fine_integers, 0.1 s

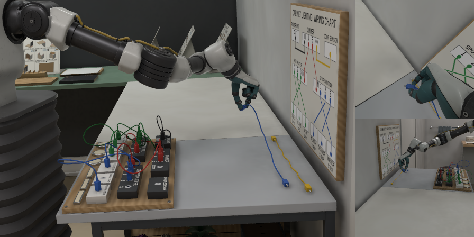R 434 -671 954, 11 4 -99, 67 -74 4, 1, tips 16 34 124, 16 57 125, 6 44 63, -10 41 57, -21 40 52. Base. Camera -1261 -897 1363, 93 25 -25, 25 -97 -6
43359,-67062,95383,29262,11230,1899,125,1584,3445,12396,1595,5721,12492,649,4421,6331,-1006,4105,5716,-2129,4032,5179,0,0,0

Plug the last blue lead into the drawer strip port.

42505,-62266,96304,27254,13686,-1412,0,1681,4745,11995,1796,4432,12017,649,4521,6231,-1006,4205,5616,-2129,4132,5079,5,-3,-1
